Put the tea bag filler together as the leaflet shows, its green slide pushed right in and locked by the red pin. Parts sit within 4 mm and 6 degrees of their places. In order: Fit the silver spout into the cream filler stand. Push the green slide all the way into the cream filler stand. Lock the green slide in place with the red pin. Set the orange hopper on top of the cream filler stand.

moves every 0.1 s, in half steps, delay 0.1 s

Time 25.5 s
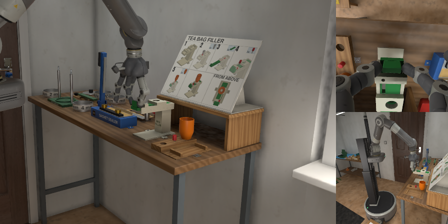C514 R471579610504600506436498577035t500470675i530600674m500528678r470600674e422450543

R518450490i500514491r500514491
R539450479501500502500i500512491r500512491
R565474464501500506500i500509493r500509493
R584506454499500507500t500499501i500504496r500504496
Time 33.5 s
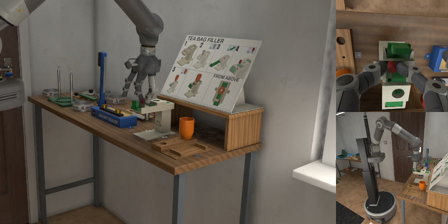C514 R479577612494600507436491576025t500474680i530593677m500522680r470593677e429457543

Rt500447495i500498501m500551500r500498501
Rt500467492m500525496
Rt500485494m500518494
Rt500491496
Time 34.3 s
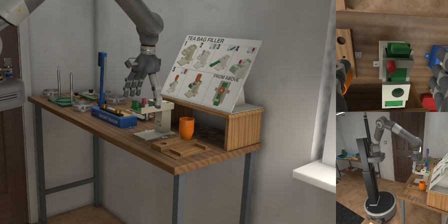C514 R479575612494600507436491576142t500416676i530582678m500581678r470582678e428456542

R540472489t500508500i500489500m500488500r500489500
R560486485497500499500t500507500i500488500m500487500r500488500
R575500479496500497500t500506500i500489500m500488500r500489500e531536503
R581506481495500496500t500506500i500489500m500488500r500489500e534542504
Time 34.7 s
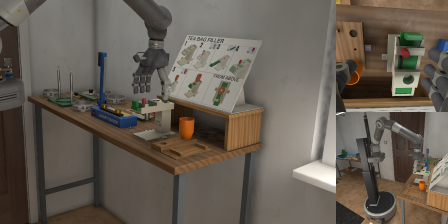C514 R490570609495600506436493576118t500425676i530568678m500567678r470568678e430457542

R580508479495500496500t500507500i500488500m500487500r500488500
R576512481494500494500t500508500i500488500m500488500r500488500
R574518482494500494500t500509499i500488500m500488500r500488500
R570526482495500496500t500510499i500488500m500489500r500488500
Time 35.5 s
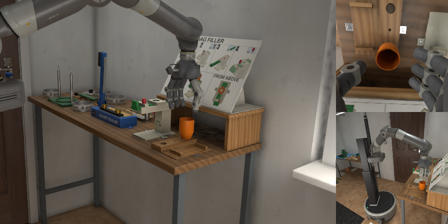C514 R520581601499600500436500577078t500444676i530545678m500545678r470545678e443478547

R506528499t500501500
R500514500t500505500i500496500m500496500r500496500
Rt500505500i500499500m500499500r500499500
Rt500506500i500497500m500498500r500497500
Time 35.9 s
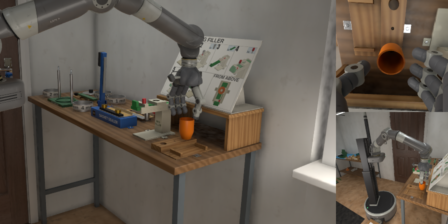C514 R521586601500600500436500577069t500450676i530542678m500542678r470542678e445483548

Rt500503500i500501500m500501500r500501500
R500502500t500502500
R500510500
R499522498m500501500
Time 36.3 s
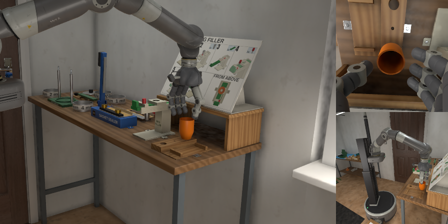C514 R521587601500600500436500577065t500454676i530542678m500542678r470542678e445483548

R499530498i500501500r500501500
R501534497
R502528499
R500522500
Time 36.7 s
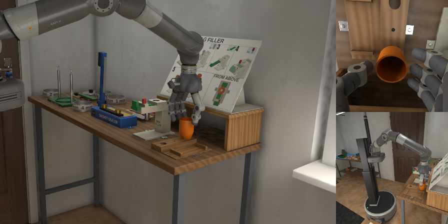C514 R522593600500600500436500577065t500454676i530543678m500543678r470543678e447485548

R498512501
hold
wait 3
Rt500505500i500495500m500495500r500495500
hold
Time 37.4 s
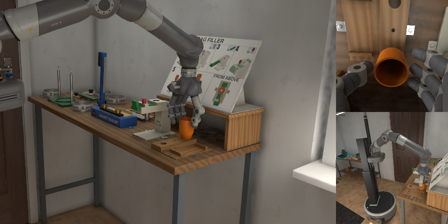C514 R522595600500600500436500577065t500455676i530543678m500543678r470543678e447487549

Rt500505500i500495500m500495500r500495500
Rt500505500i500495500m500495500r500495500
Rt500505500i500495500m500495500r500495500
Rt500500499i500495500m500501500r500495500
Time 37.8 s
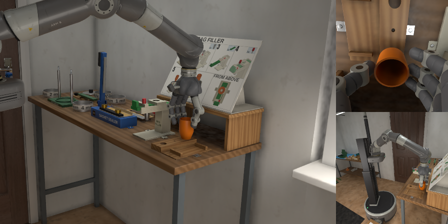C514 R522595600500600500436500577055t500459676i530537678m500538678r470537678e447487549

Rt500499500i500494500m500501500r500494500
Ri500494500r500494500
Ri500495500m500499500r500495500
Ri500495500r500494500
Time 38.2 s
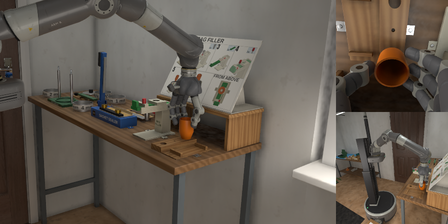C514 R522595600500600500436500577057t500459676i530530678m500539678r470530678e447487548

Ri500495500r500495500
Ri500495500r500495500
Ri500495500r500494500
Ri500495500r500495500
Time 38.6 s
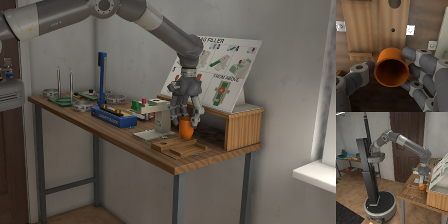C514 R522595600500600500436500577057t500458676i530525678m500539678r470524678e447487549

Ri500495500r500494500
Ri500495500r500500499
Ri500494500
Rt500503499i500499499m500498499r500497499
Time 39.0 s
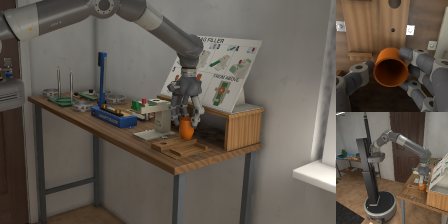C514 R521595600500600500436500577057t500458676i530520679m500538678r470522678e447487549

Rt500509498i500497498m500495499r500493499
Rt500515497i500495497m500493499r500491498
Rt500516497i500492498m500493499r500491498
Ri500492498m500493499r500491497
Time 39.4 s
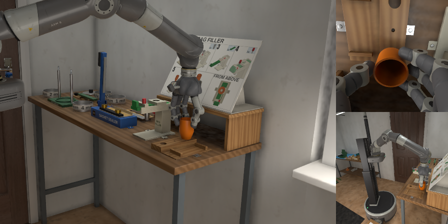C514 R522595600500600500436500577053t500459676i530519678m500536678r470521678e447487549

R500490500t500515497
R500476500
R500454500
R498434501
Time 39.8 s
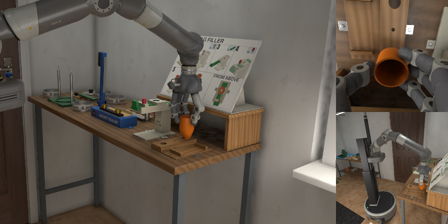C514 R522592600500600500436500577053t500460676i530519678m500536678r470521678e447486548

R494418506
R484412513
R472412524e477458499
R460420536e474458503
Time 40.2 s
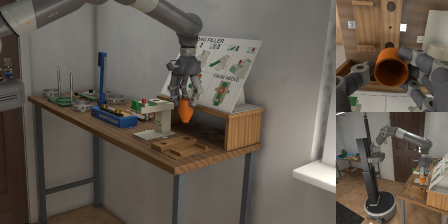C514 R519574602501600500436500577053t500460676i530519678m500536678r470521678e442477548

R451436543e470458512
R440452553
R433464560
R430476564
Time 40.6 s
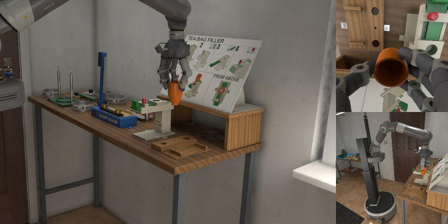C514 R507560613501600500436501577053t500460676i530519678m500536678r470521678e436467550

R433484560
R437490555501500502500
R452498545
R471510525
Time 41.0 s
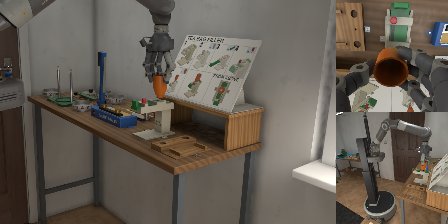C514 R493557626500600500436500577053t500460676i530519678m500536678r470521678e429462555

R488514511
R496508502
hold
hold
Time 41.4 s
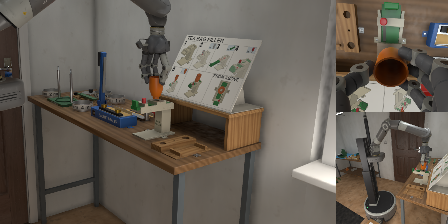C514 R490559628500600500436500577053t500460676i530519678m500536678r470521678e429462557

R500504500
R502510499503500501500
R502512499
R500510500
R498510501
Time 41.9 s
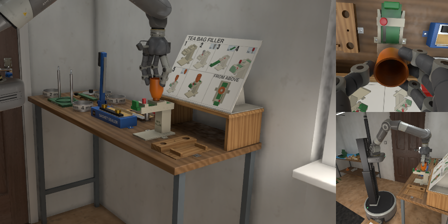C514 R490561628500600501436499577053t500460676i530519678m500536678r470521678e429462556

R498512501
R500512500
R500510500
Ri500493498r500490497
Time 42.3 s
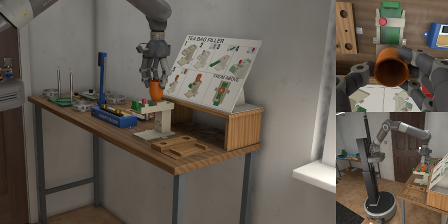C514 R490564628500600501436499577053t500460676i530519678m500536678r470521678e430463556

R499502498
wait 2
Rt500507499i500496499m500496500r500495499
R500500500t500501500i500499500m500499500r500499500
Rt500498500i500502500m500502500r500501500
Rt500497500i500503500m500503500r500503500
Rt500497500i500504500m500504500r500504500
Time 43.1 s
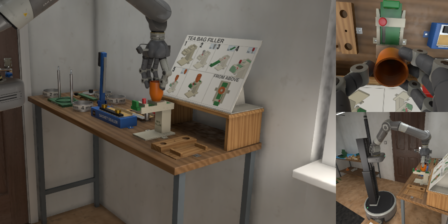C514 R490564628500600501436499577055t500458676i530520678m500537678r470521679e430463556

Rt500492500i500513500m500508500r500513500
Rt500488500i500523500m500512500r500523500
Rt500492500i500522500m500508500
Rt500497500m500502500r500514499
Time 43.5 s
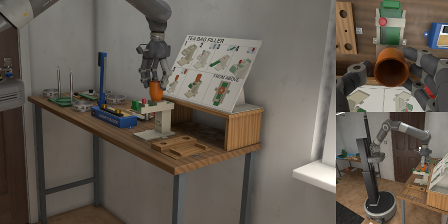C514 R490564628500600501436499577069t500452676i530531679m500544678r470533679e430463556

Rt500503500
R500496500t500498500i500507500m500503500r500507500
R500482500t500490500i500514500m500512500r500514500
R497464499t500483500i500519500m500518500r500519500
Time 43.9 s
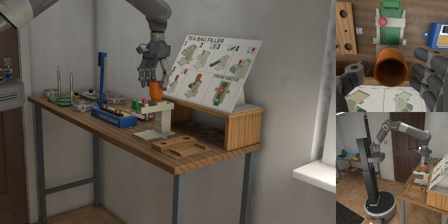C514 R490564628500600501436499577075t500449676i530546678m500547678r470547678e430463556

R489444492
R478436480
R454448462
R433468445497500499500r500501500
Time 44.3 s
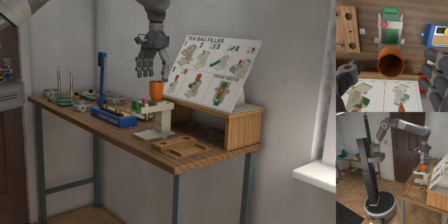C514 R488553626500600501436499577107t500434676i530564679m500564678r470565678e425457554

R429480441e447442449
R436484446e451454456
R453490460
R469492476
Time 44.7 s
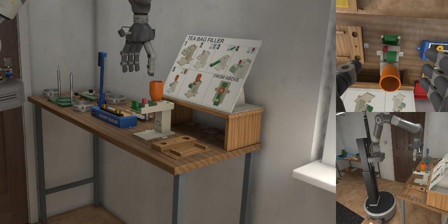C514 R473548614501600501436500577109t500433676i530565679m500565678r470566678e413444543

R484496488
hold
hold
hold
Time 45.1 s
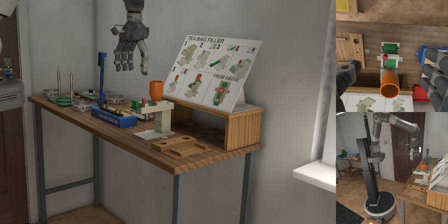C514 R469547610501600500436500577109t500433676i530565679m500565678r470566678e409441541

hold
hold
hold
hold
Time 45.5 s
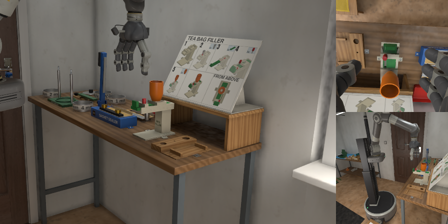C514 R469547611500600500436500577109t500433676i530565679m500565678r470566678e409441541

hold
hold
hold
hold
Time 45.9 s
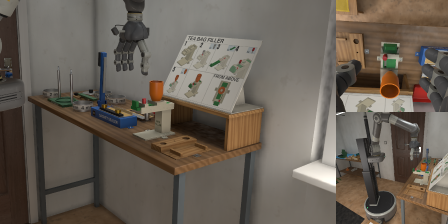C514 R469547611500600500436500577109t500433676i530565679m500565678r470566678e409441541

done
